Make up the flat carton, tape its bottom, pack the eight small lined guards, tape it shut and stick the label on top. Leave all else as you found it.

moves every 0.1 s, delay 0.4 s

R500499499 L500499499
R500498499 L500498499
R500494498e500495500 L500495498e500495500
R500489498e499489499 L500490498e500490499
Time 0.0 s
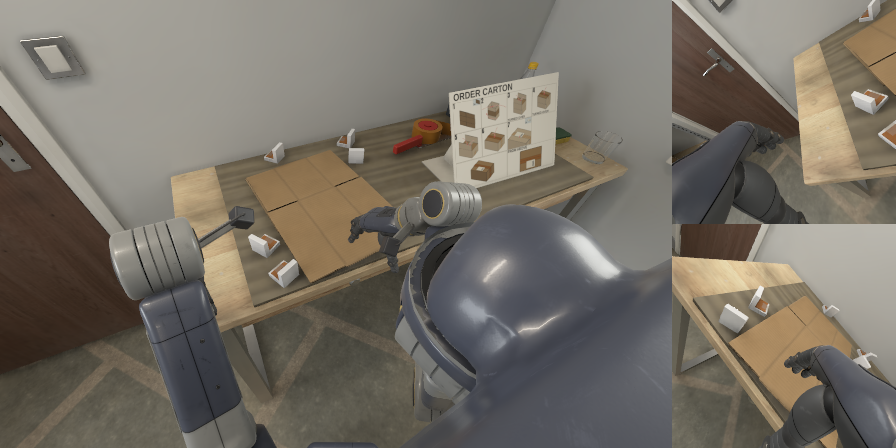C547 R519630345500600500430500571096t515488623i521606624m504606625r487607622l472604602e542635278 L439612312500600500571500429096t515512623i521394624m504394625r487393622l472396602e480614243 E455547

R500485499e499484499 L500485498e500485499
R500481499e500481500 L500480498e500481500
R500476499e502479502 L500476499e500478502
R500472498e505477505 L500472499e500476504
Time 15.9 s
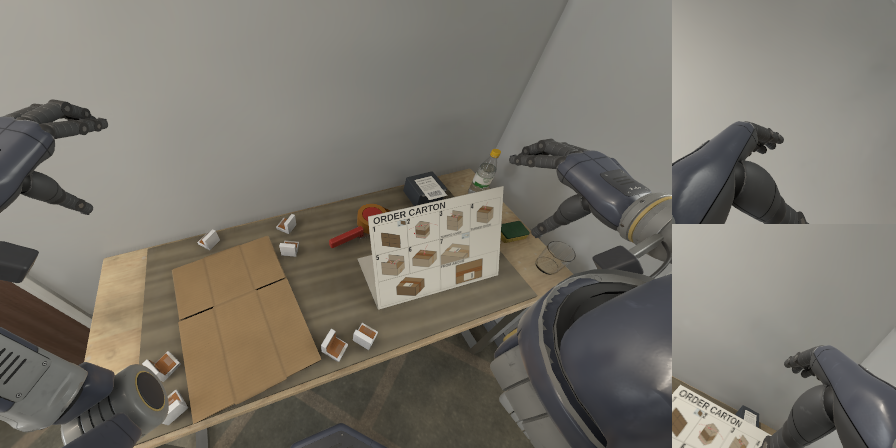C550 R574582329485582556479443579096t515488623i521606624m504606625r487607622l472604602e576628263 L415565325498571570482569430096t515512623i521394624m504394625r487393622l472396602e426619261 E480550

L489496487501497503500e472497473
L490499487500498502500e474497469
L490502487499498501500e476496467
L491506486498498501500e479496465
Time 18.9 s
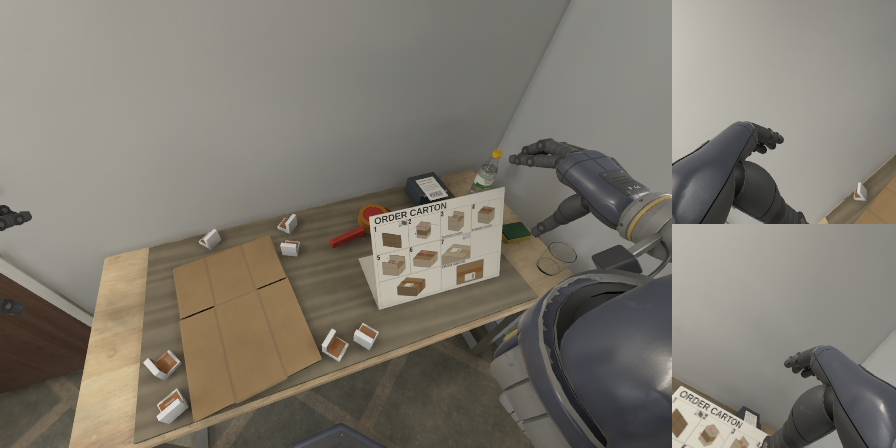C550 R574582329486582556479443579096t515488623i521606624m504606625r487607622l472604602e577628263 L397582298495582557507557418096t515512623i521394624m504394625r487393622l472396602e397610193 E480550

B500483546
B499481552
B499480557
B500478562
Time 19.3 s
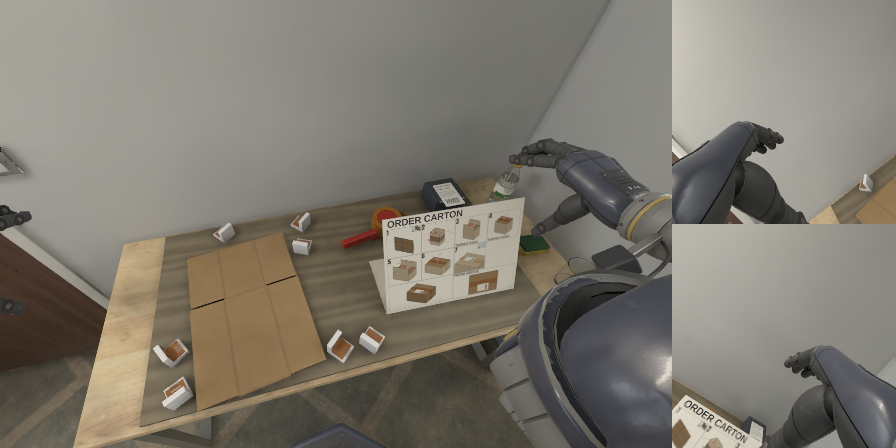C550 R574582329486582556479443579096t515488623i521606624m504606625r487607622l472604602e576628262 L397582298495582557507557418096t515512623i521394624m504394625r487393622l472396602e396610194 E480550

B500476567
B500475572
B500474575
B500472577
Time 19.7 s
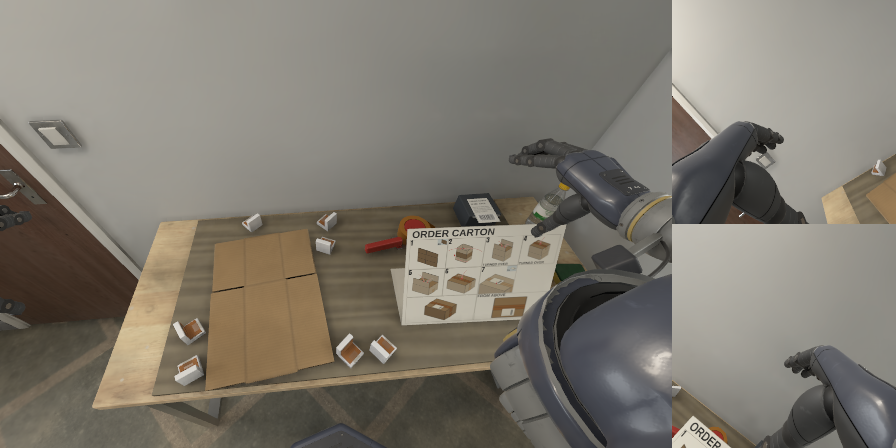C550 R574582329485582556479443579096t515488623i521606624m504606625r487607622l472604602e576628262 L396582298495582557507557418096t515512623i521394624m504394625r487393622l472396602e396610195 E480550

B500471580
L501500499 B501471582
B501471583
B500471583
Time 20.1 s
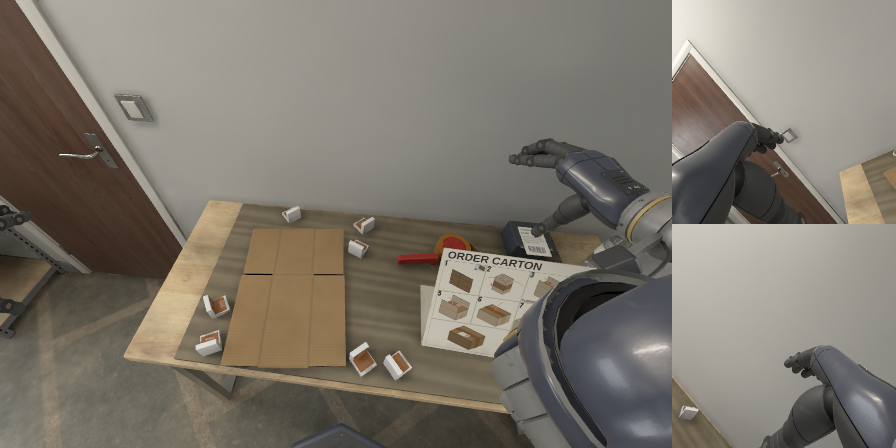C550 R574582329485582556479443579096t515488623i521606624m504606625r487607622l472604602e576628261 L396582298495582557507557418096t515512623i521394624m504394625r487393622l472396602e395610196 E480550

B500471583
B500471582
B500471580
B500472578
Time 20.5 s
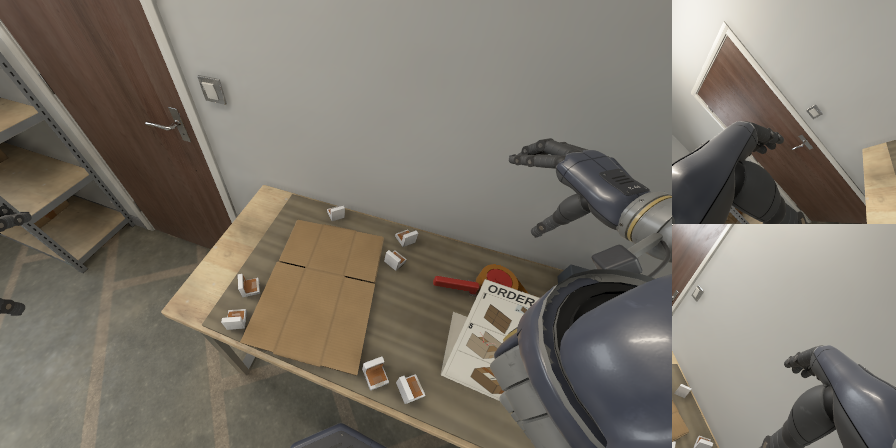C550 R574582329485582556479443579096t515488623i521606624m504606625r487607622l472604602e576628261 L396582298495582557507557418096t515512623i521394624m504394625r487393622l472396602e395610196 E480550

B500473576
B500474572
B500476568
B500477564
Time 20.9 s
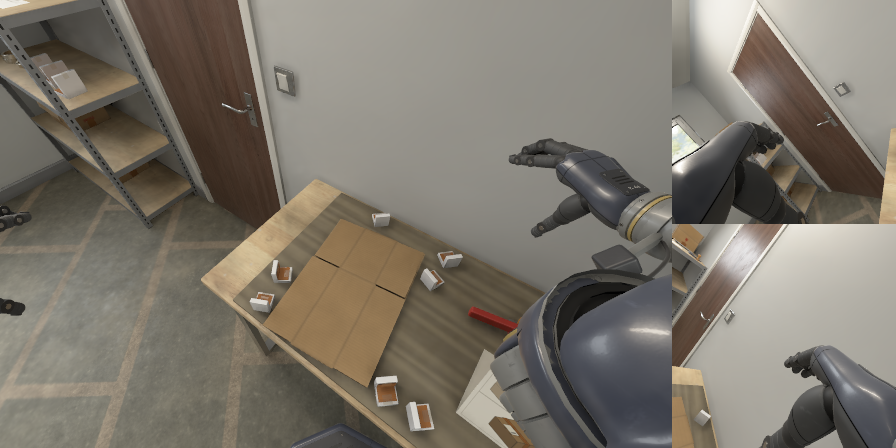C550 R574582329485582556479443579096t515488623i521606624m504606625r487607622l472604602e576628261 L396582298495582557507557418096t515512623i521394624m504394625r487393622l472396602e395610196 E480550

B500479559
B500481553
B500483548
B499485542
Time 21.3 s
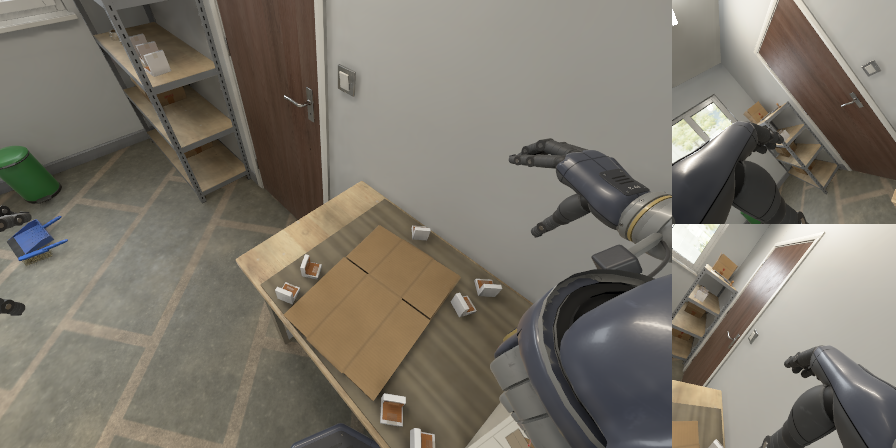C550 R574582329485582556479443579096t515488623i521606624m504606625r487607622l472604602e576628262 L396582298495582557507557418096t515512623i521394624m504394625r487393622l472396602e395610195 E480550

B499488535
B500491528
B500493521
B500495514
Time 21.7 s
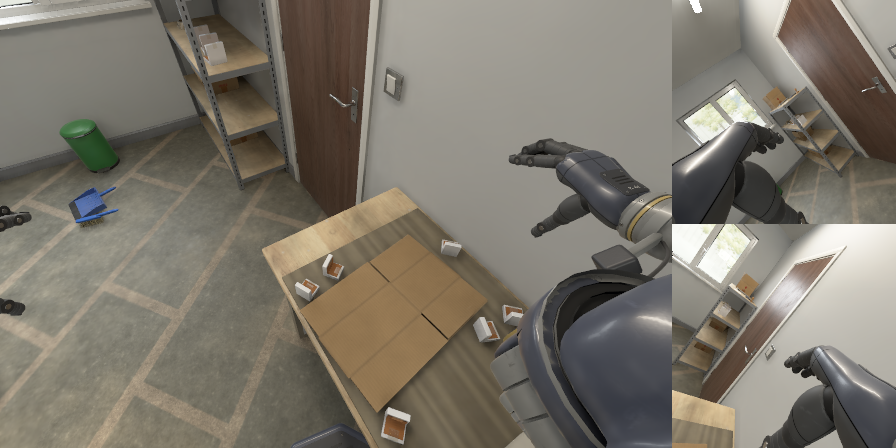C550 R574582329485582556479443579096t515488623i521606624m504606625r487607622l472604602e576628262 L396582298495582557507557418096t515512623i521394624m504394625r487393622l472396602e396610194 E480550

hold
hold
hold
hold
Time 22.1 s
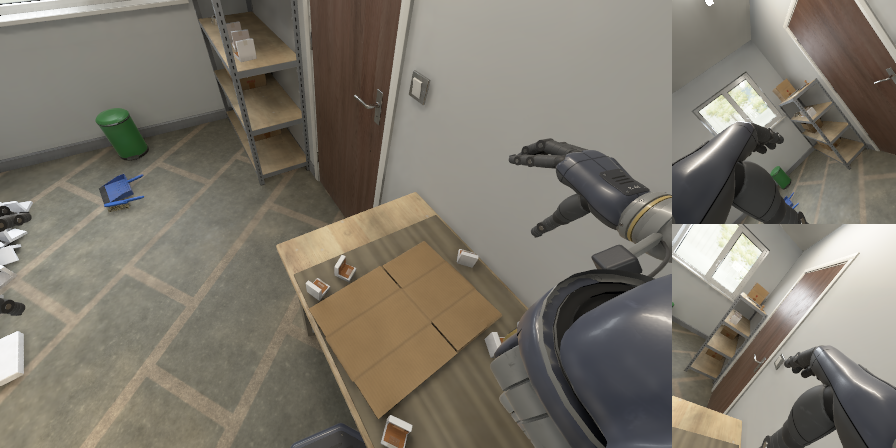C550 R574582329485582556479443579096t515488623i521606624m504606625r487607622l472604602e576628263 L396582298495582557507557418096t515512623i521394624m504394625r487393622l472396602e397610193 E480550

hold
hold
hold
R501502499 L501501499
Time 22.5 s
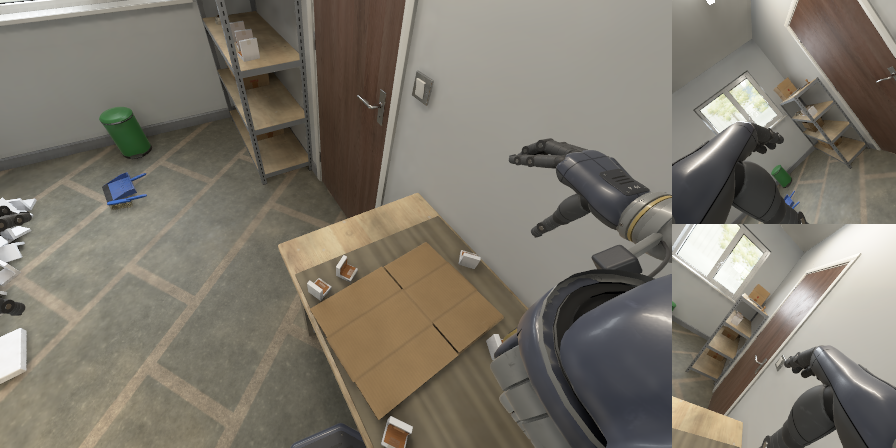C550 R574582329485582556479443579096t515488623i521606624m504606625r487607622l472604602e576628264 L396582298495582557507557418096t515512623i521394624m504394625r487393622l472396602e398610193 E480550

R500506499e500506500 L500506499e500506500
R500511499e502512501 L500511498e499512500
R500516498e503517501 L500516498e499517500
R501521498e499521500 L501521499e501521500
R501525499e494524498 L501525499e504525500
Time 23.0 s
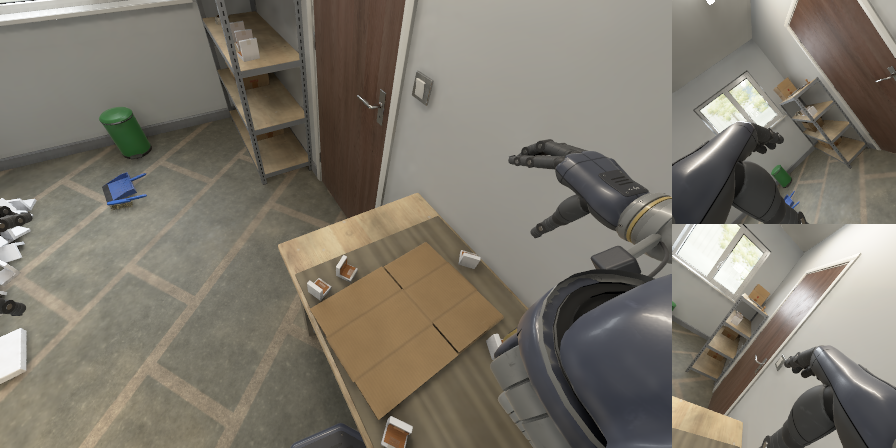C550 R574582329485582556479443579096t515488623i521606624m504606625r487607622l472604602e576628263 L396582298495582557507557418096t515512623i521394624m504394625r487393622l472396602e398611193 E480550

R501524499e495523498 L501524499e504524500
R500523499e497522499 L500522499e503523500
R500521499e499521500 L500521499e501521500
R500519499e502520501 L500519498e499519500
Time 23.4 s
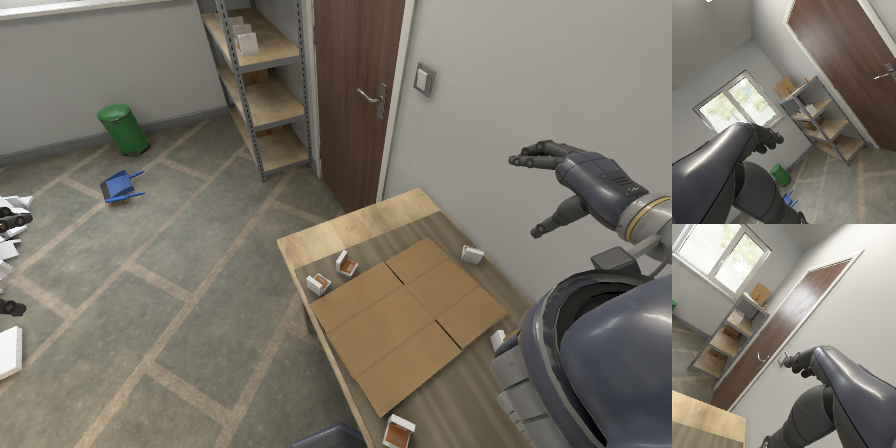C550 R574582329485582556479443579096t515488623i521606624m504606625r487607622l472604602e576627264 L396583298495582557507557418096t515512623i521394624m504394625r487393622l472396602e398610193 E480550

R501519498e502520501 L501519498e498519500
R501520498e501521500 L501520499e499520500
R501520499e500521500 L501520499e500521500
R500521499e499521500 L500520499e501521500
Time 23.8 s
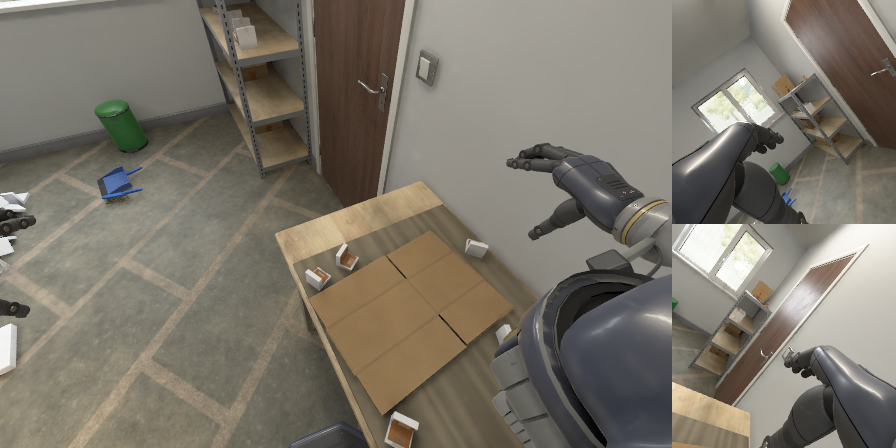C550 R574583329485582556479443579096t515488623i521606624m504606625r487607622l472604602e574628263 L396584298495582557507557418096t515512623i521394624m504394625r487393622l472396602e399611193 E480550

R500521499e499521500 L500520499e500521500
R500520499e501520500 L500520499e500520500
R501519499e502519500 L501519499e499520500
R501519499e501520500 L501519499e499520500
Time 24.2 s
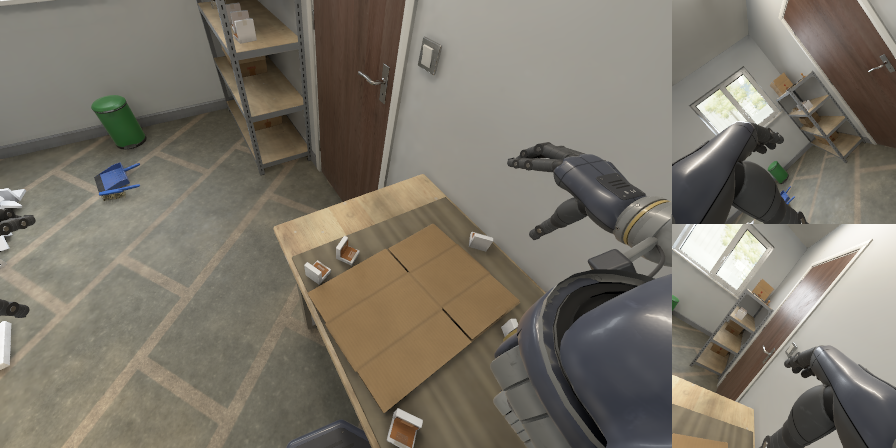C550 R574583329485582556479442579096t515488623i521606624m504606625r487607622l472604602e574628263 L396584298495582557507557418096t515512623i521394624m504394625r487393622l472396602e399611193 E480550

R500519499e501520500 L501519499e499520500
R500520499e500520500 L500520499e500520500
R501520498e500520500 L500520498e500520500
R501517498e504519501 L500517498e498518500
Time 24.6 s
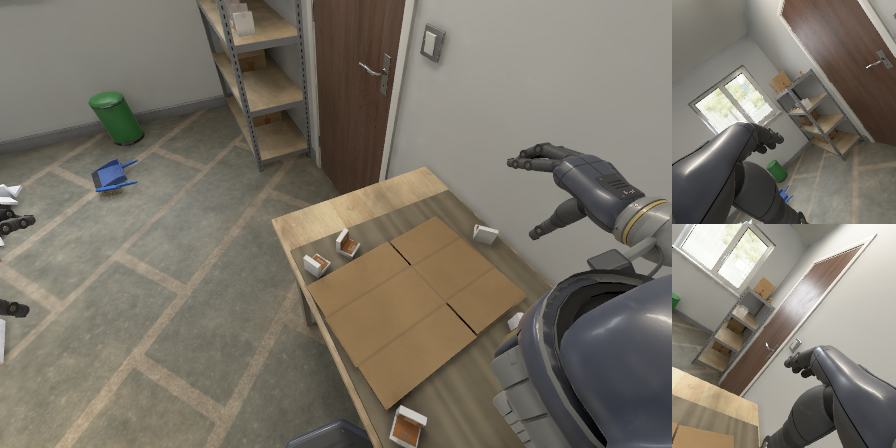C550 R574583329485582556479443579096t515488623i521606624m504606625r487607622l472604602e574629263 L396584298495582557507557418096t515512623i521394624m504394625r487393622l472396602e399612193 E480550

R500512499e509515503 L501512499e493513501
R500507499e506509502 L501507499e495507501
hold
R501500499
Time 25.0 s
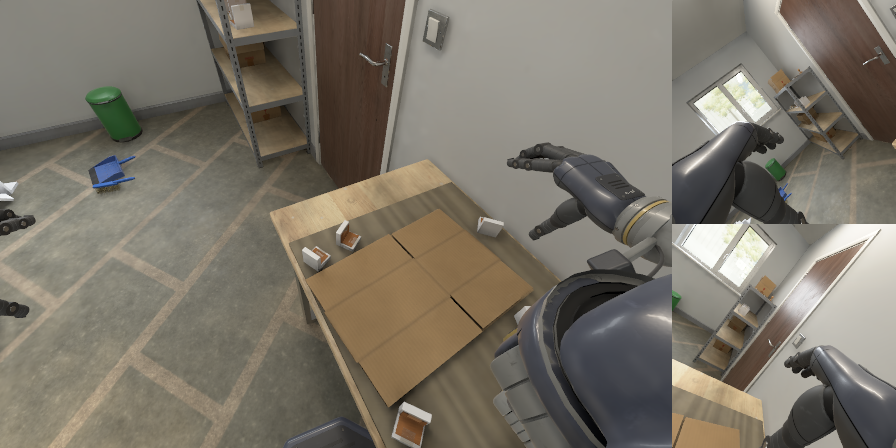C550 R574583329485582556479442579096t515488623i521606624m504606625r487607622l472604602e574628263 L396584298495582557507557418096t515512623i521394624m504394625r487393622l472396602e399611193 E480550

hold
hold
hold
Lt514491502i501494498m500497500
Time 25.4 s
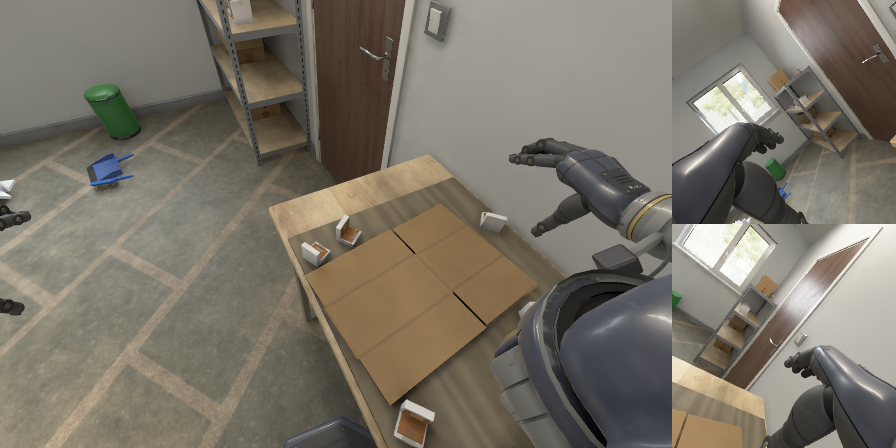C550 R574581329485582556479443579096t515488623i521606624m504606625r487607622l472604602e577628264 L396582298495582557507557418096t515512623i521394624m504394625r487393622l472396602e397610193 E480550

Lt545464498i502482491m500486497r499494498l499499499
Lt559435481i504473484m500477494r498484493l497496498
Lt540415461i504470477m500466485r496470483l493489492
Lt500420454i503481484m500472484l490481483
Lt479448470m500480484r497481485l492487488
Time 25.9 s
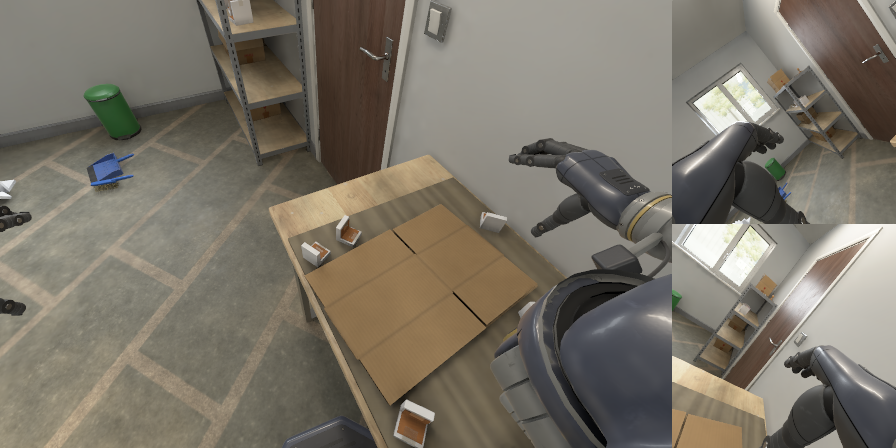C550 R574582329485582556479443579096t515488623i521606624m504606625r487607622l472604602e576628264 L396582298495582557507557418096t516512623i521394624m504394625r487393622l472396602e398611193 E480550

Li501497496m500490490r499491491
Lt489493497r499494494l498498497
Lt495497499i500500499l499498497
Rt514509502i501506498m500502500 Lt497499500i501497496
